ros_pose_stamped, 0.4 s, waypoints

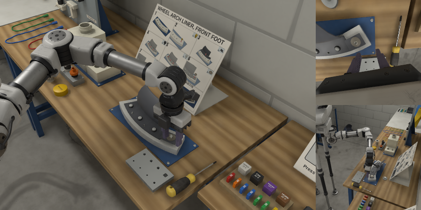R 621 -321 83, -1 -4 -100, -25 -97 4, 43. Base. Camera 1 -598 814, 67 35 -66, 46 -89 0
pose: {position: {x: 0.6208, y: -0.3209, z: 0.0834}, orientation: {x: 0.992, y: -0.128, z: -0.001, w: 0.019}}
gripper: {position: 0.0428}
base: {forward: 0.0000, left: 0.0000, turn_left: 0.000}

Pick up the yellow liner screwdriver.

pose: {position: {x: 0.5092, y: -0.3804, z: 0.0724}, orientation: {x: 0.977, y: -0.192, z: -0.017, w: 0.088}}
base: {forward: 0.0001, left: -0.0001, turn_left: 0.000}
